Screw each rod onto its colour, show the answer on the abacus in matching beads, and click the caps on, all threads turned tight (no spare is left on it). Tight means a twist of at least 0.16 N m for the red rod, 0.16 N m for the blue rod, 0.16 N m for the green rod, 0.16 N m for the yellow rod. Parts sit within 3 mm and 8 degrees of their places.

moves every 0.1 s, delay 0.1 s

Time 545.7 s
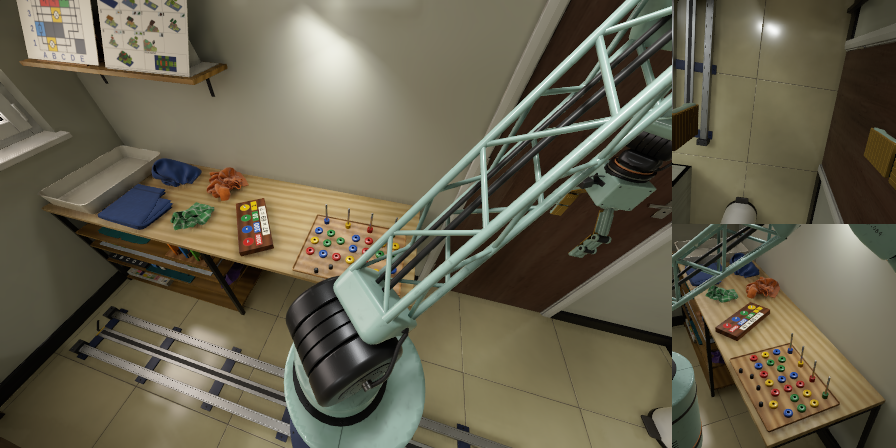C547 R687655384500600500527500596176e608493341 E426547

hold
B502500500
B506500500
B511500500
B518500500
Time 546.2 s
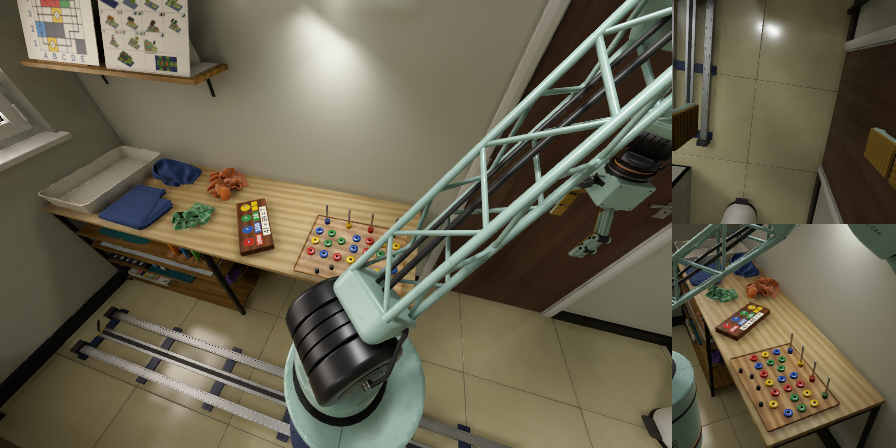C547 R687655384500600500527500596176e608493341 E426547

B524500500
B530499500
B535499500
B540500500
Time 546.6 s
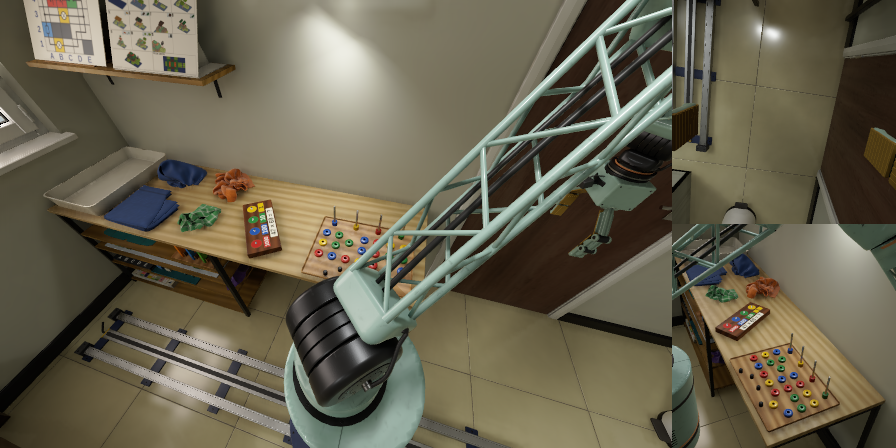C547 R687655384500600500527500596176e610493341 E426547

B546500500
B550499501
B554499501
B558499500
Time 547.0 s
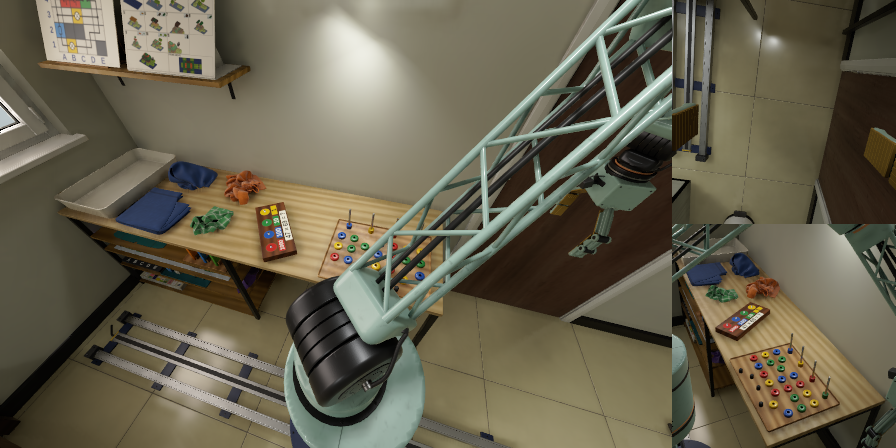C547 R687655384500600500527500596176e611493340 E426547

B561499500
B564500500
B567500500
B570499500
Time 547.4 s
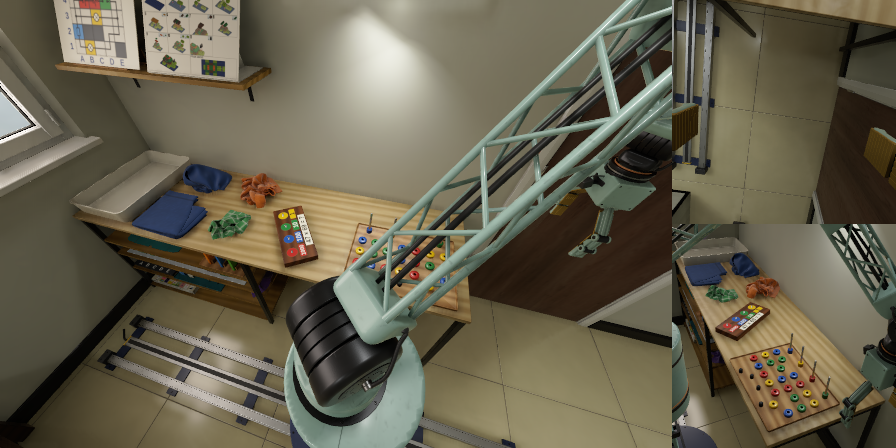C547 R687655384500600500527500596176e611493341 E426547

B570498501
B572499501
B572499500
B572499500
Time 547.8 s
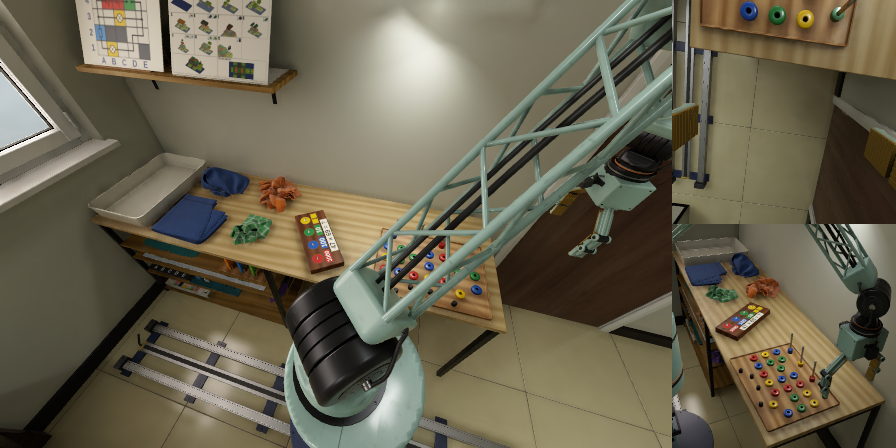C547 R687655384500600500527500596176e612493340 E426547

B571499500
B570499501
B569499500
B568499500
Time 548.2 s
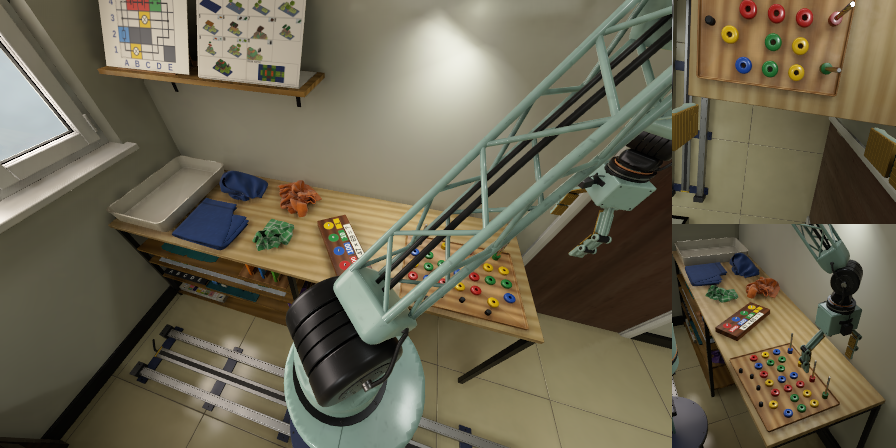C547 R687655384500600500527500596176e611493340 E426547

B565499500
B561499501
B558499501
B555499500
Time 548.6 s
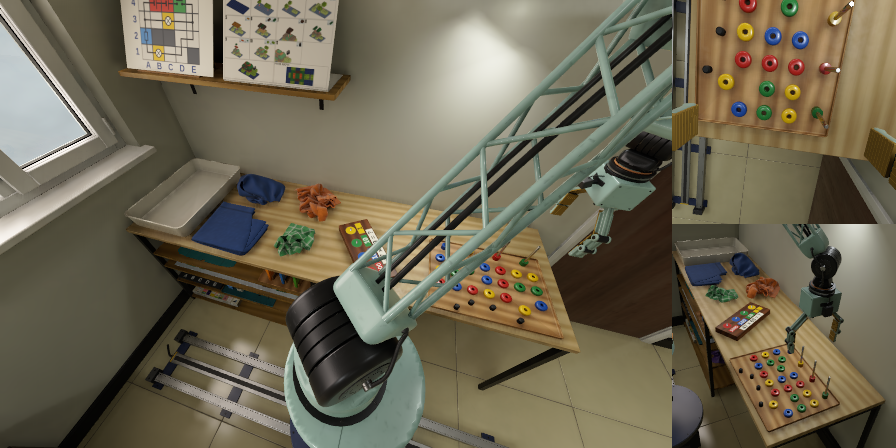C547 R687655384500600500527500596176e611493341 E426547

B550499500
B545499500
B540500500
B536500500
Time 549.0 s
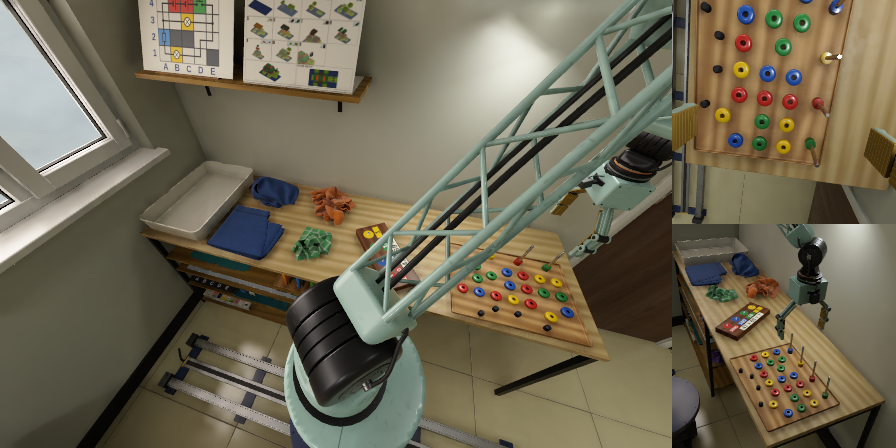C547 R687655384500600500527500596176e610493341 E426547

B530499500
B524499500
B518500500
B513500500
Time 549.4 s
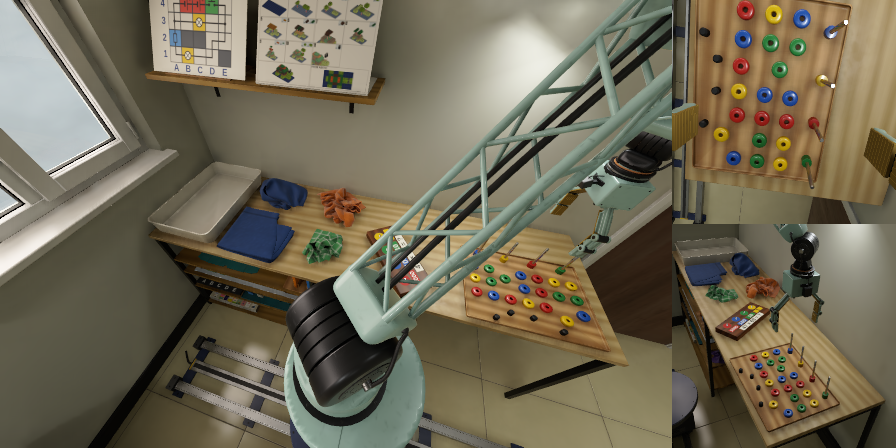C547 R687655384500600500527500596176e609493341 E426547

hold
hold
hold
hold
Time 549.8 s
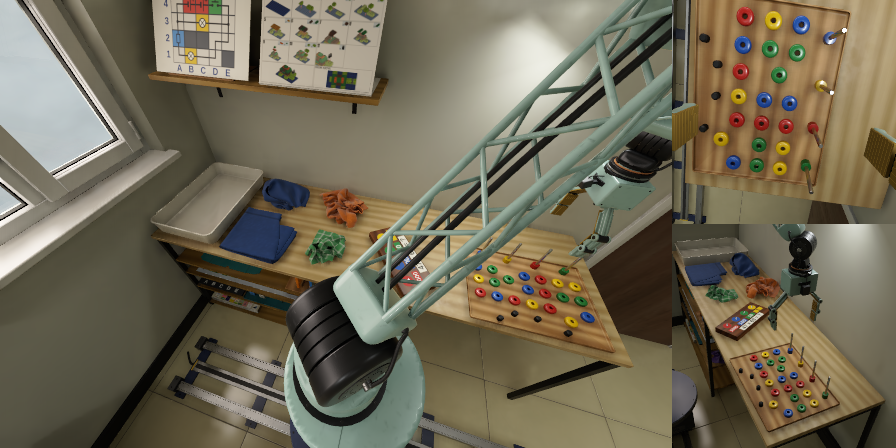C547 R687655384500600500527500596176e607493342 E426547

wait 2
E497500
E479498
E448496
E415493
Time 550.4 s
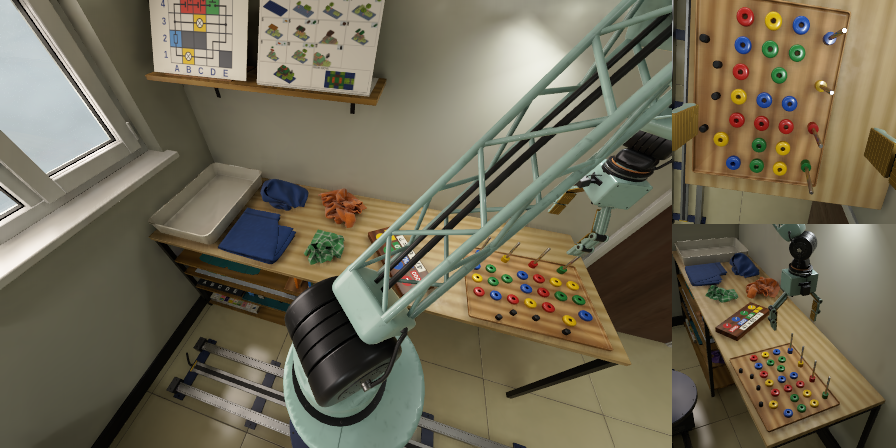C547 R684655387500600500525500597176e606493343 E425547

E394491
E393491
E413492
hold
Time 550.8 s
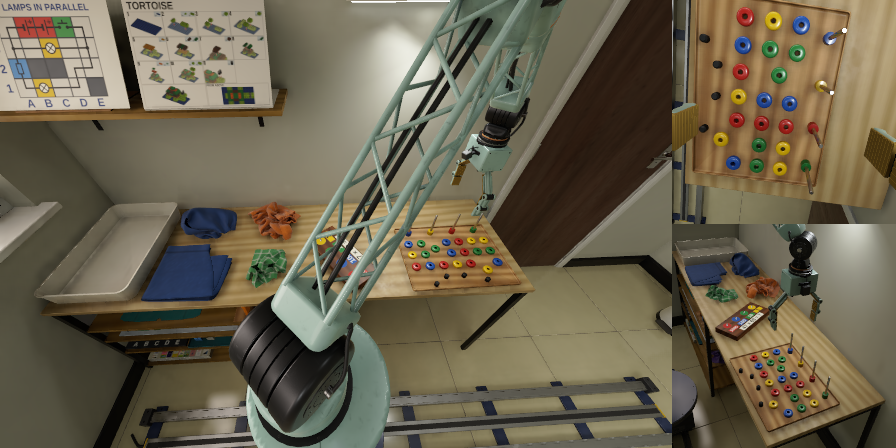C545 R612655444500600500487500599176e556494375 E403545

hold
hold
hold
hold
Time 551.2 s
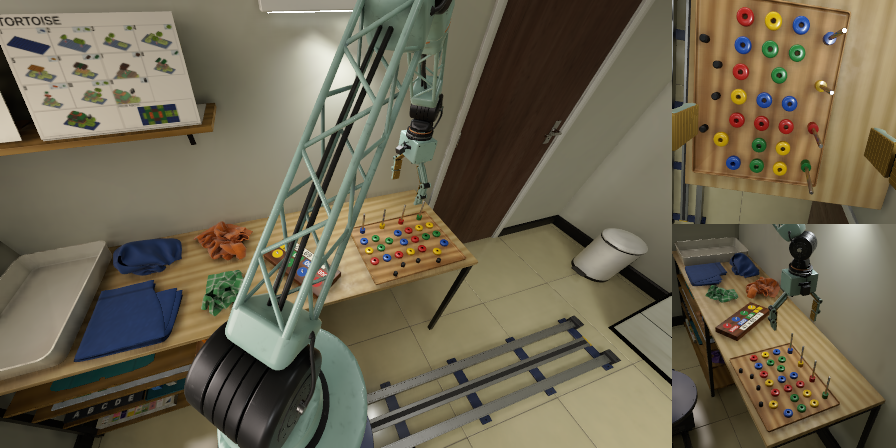C544 R571656461500600500469500595176e529494382 E392544

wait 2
R501500502500500500460
R502499505500501500460
R504499509500507500460
R506498513500515500460
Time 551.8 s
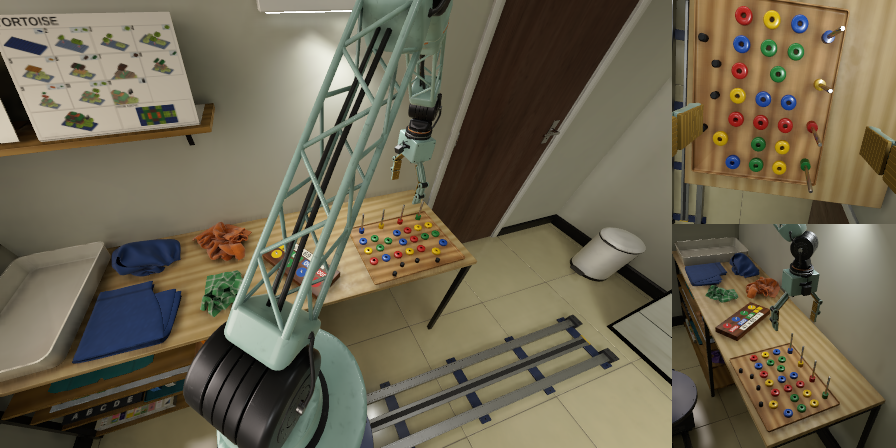C544 R571656463500600500471500596162e528495383 E392544

R509497518500526500460
R511496523500535500460
R513496527500540500460
R515497530501540500460
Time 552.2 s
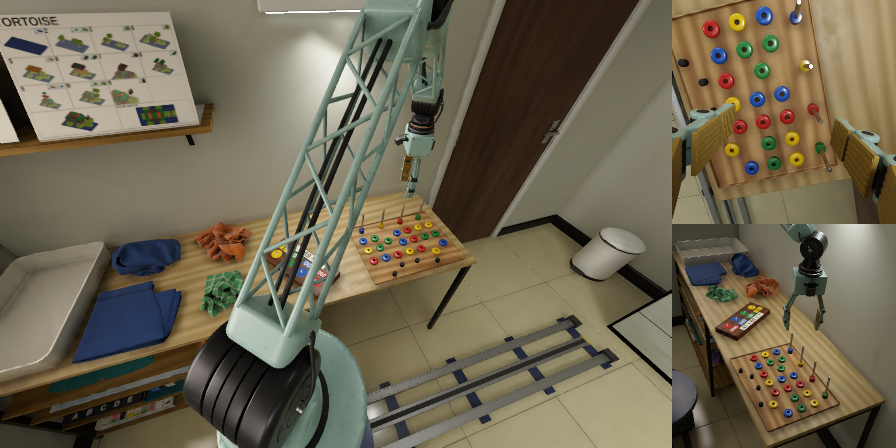C544 R575654471500600499512501599104e530499386 E392544

R515497529501540499460
R513499527501540499463
R511501524501540499500
R510503520501540499500
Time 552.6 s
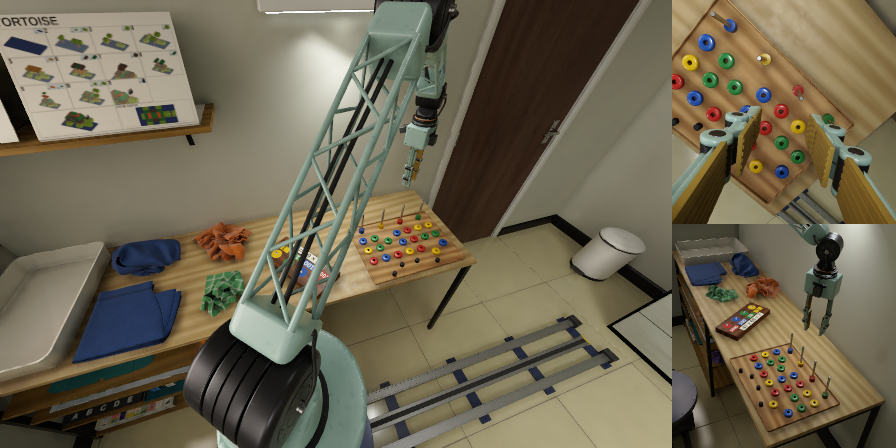C544 R581653483499600499565501576047e533508393 E392544

R507505514501540499500
R505506511501539499500
R503505506501531499500
R502504503501522499500
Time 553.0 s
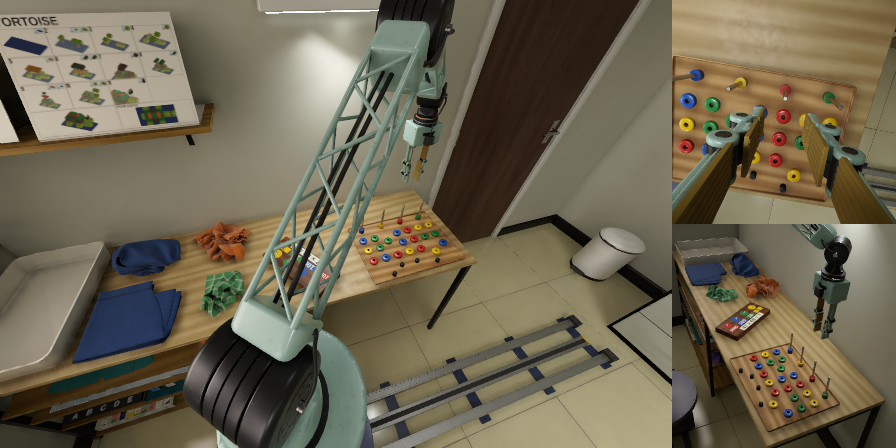C544 R584655488500600499596501528046e535515397 E392544

R500502501501512500500
R500500500501504500500
hold
R500499500
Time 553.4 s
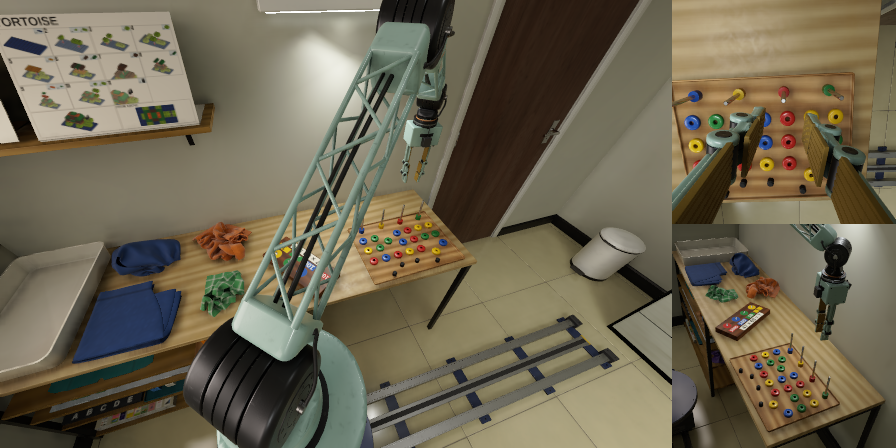C544 R584656489500600500599500513046e535516397 E392544

hold
R500504500
R500508500e500508500
R500515500e500515499
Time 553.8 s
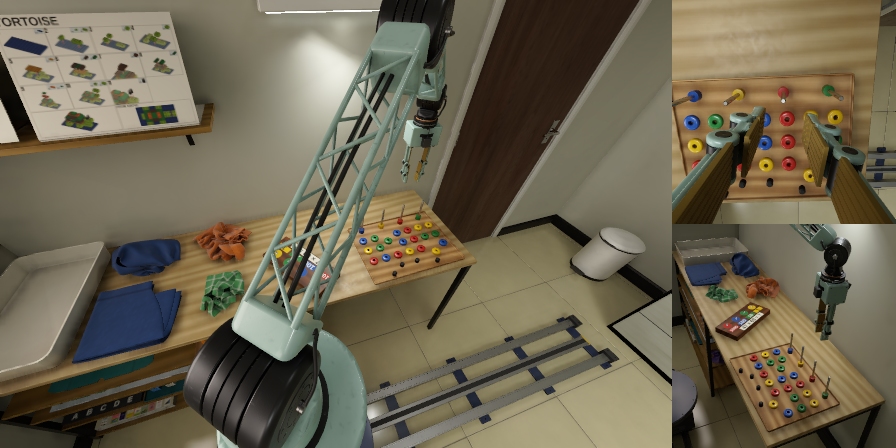C544 R584656489500600500599500513046e535516397 E392544

R500520500e500521499
R500523500e500522500
R500526500e500523501
R500525500e500522501
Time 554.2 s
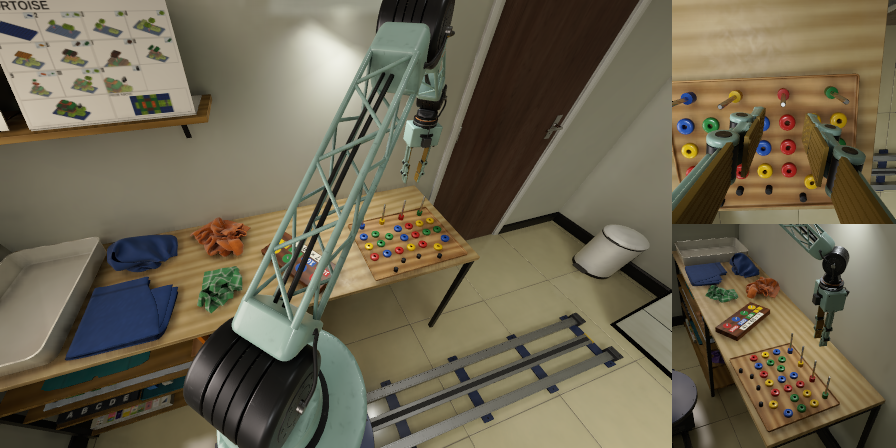C544 R584657489500600500599500513046e535515397 E392544

R500522500e500521500
R500520500e500520500
R500520500e500520500
R500521500e500520500
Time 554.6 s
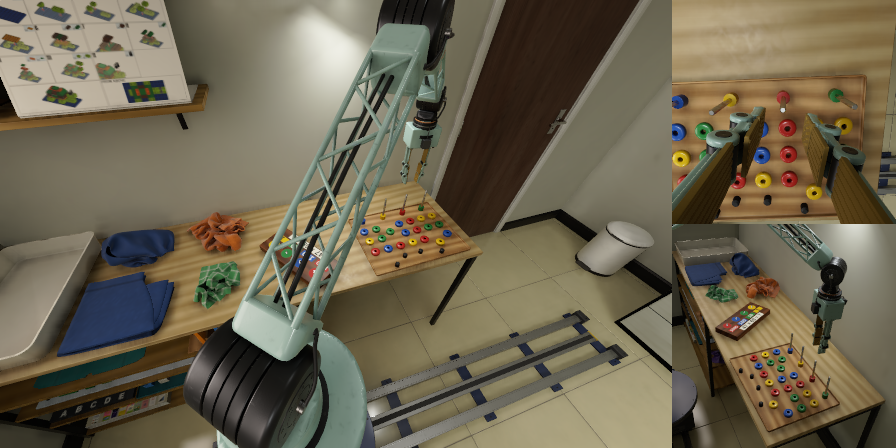C544 R584658489500600500599500513046e536515397 E392544

R500520500e500520499
R500521500e500520499
R500519500e500520499
R500520500e500520499
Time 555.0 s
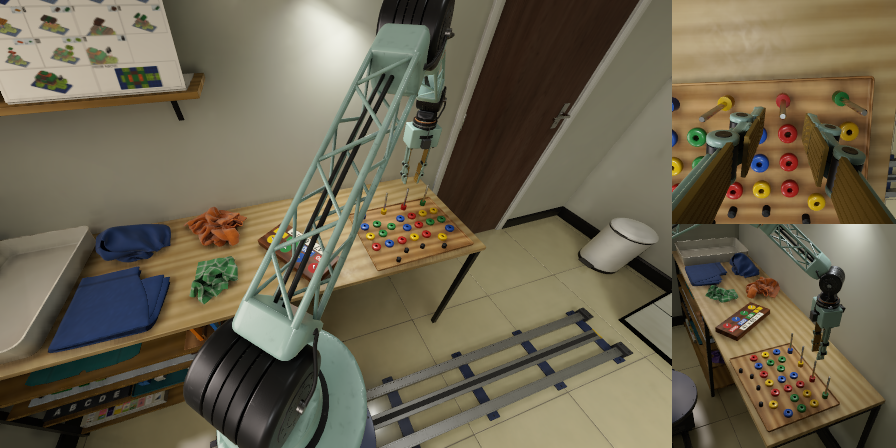C544 R584658489500600500599500513046e536515398 E392544

R500520500e500520500
R500521500e500520500
R500519500e500519500
R500519500e500519499
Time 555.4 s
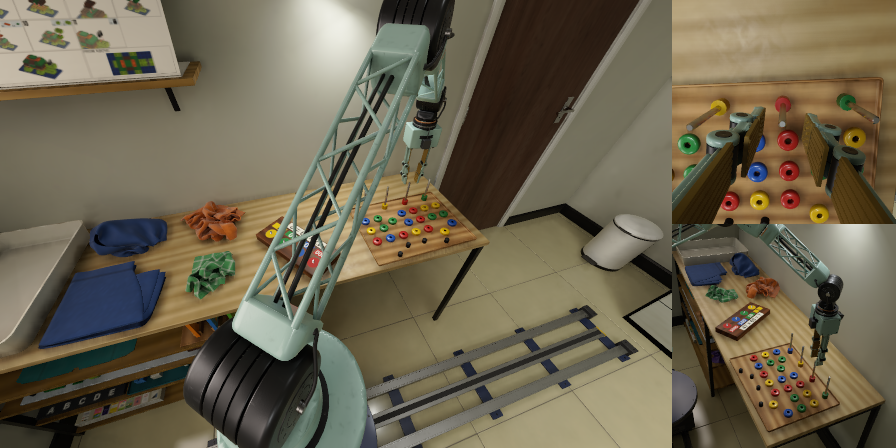C544 R584658489500600500599500513046e536515398 E392544

R500520500e500520499
R500520500e500521499
R500518500e499520499
R500513500e499516498
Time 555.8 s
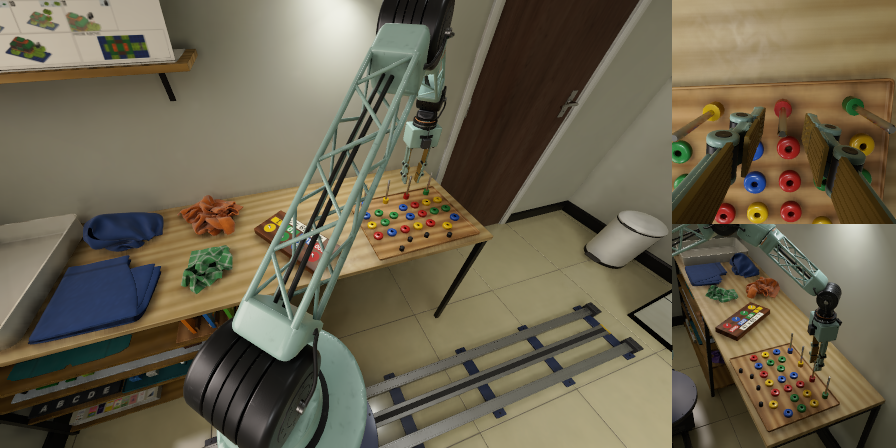C544 R584657489500600500599500513046e535515397 E392544

R500507500e499509499
hold
hold
hold
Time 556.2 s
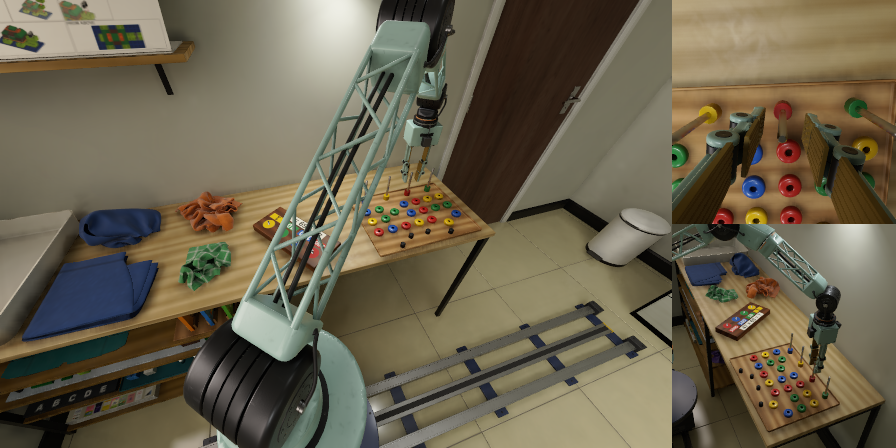C544 R584655489500600500599500513046e535515397 E392544

hold
hold
R500507500
R499515499
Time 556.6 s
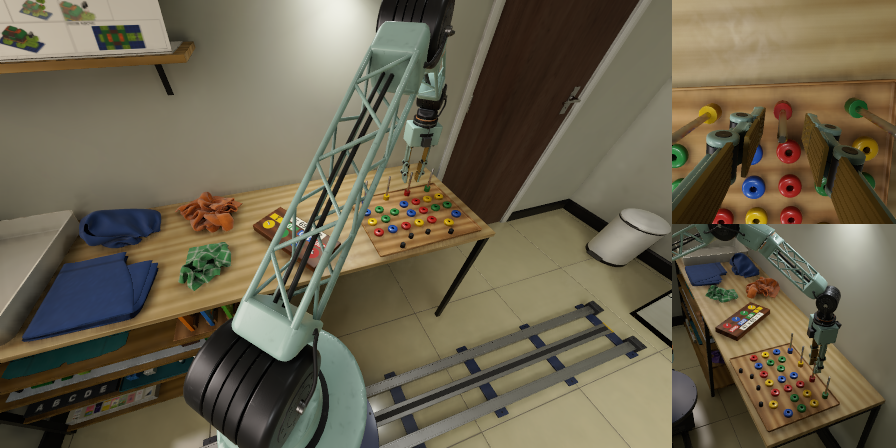C544 R584656489500600500599500513046e535516397 E392544

R499527499
R499532498
R500533499
R500527499
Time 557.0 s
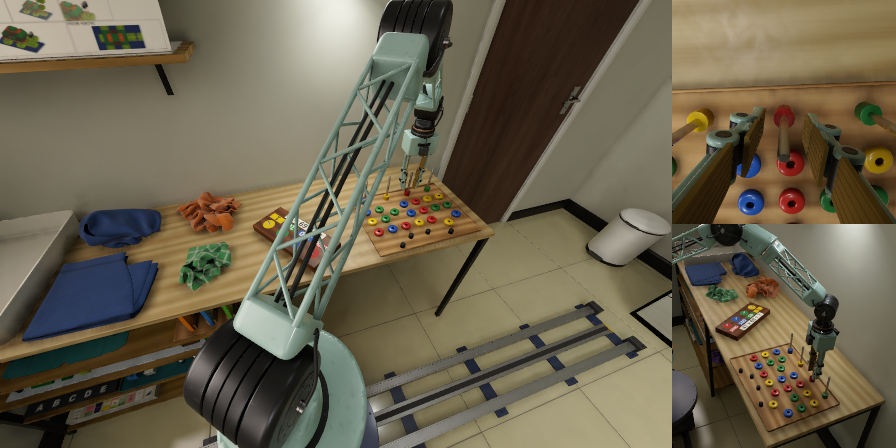C544 R584667488500600499599500513046e536520399 E392544

R500518500
R500512500
R500505500
hold
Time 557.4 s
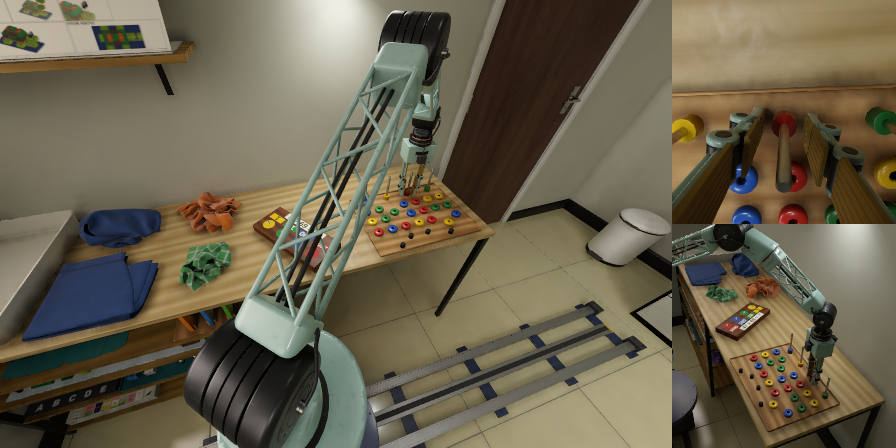C544 R584674488500600500599500513046e538524402 E392544

hold
R500500500500500500460
R500500500500500500460
R500500500500500500460
R500500500500500500460
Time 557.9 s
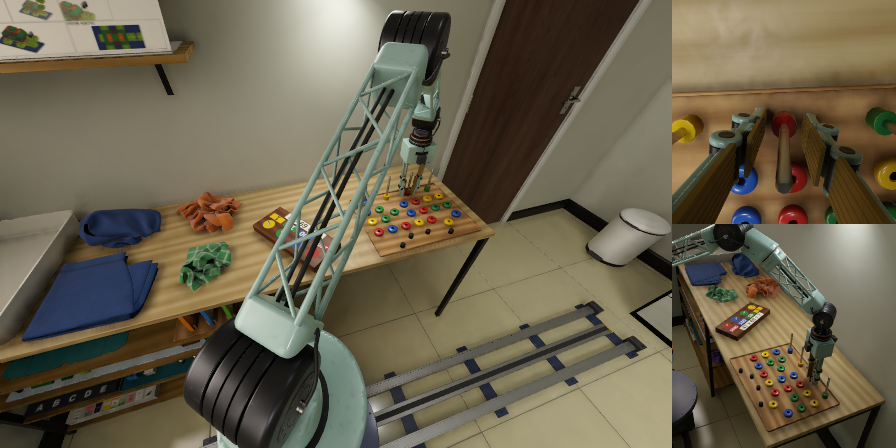C544 R584674488500600500599500513035e538524402 E392544

R500500500500500500471
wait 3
R500494500
R500486500500499500500
R500472500500496500500
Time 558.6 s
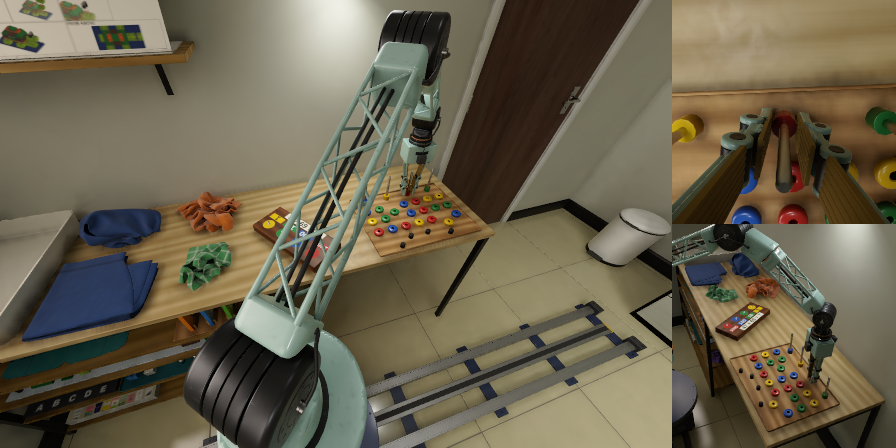C544 R584674488500600500599500513027e538524401 E392544

R499464500500492500500
R496462497500486500500
R490468492499480500500
R478476480499474500500
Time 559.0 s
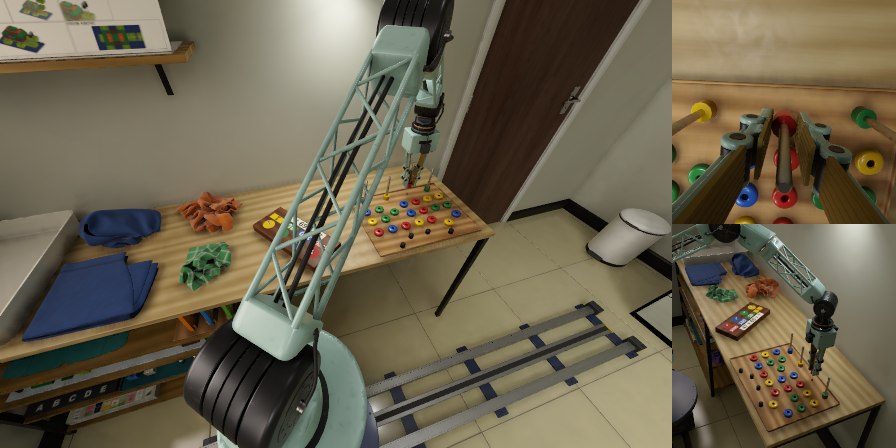C544 R583660488500600501597499525027e535516397 E392544

R466481469499471500500
R457485461499470500500
R453489458498470501500
R452492457497470501500
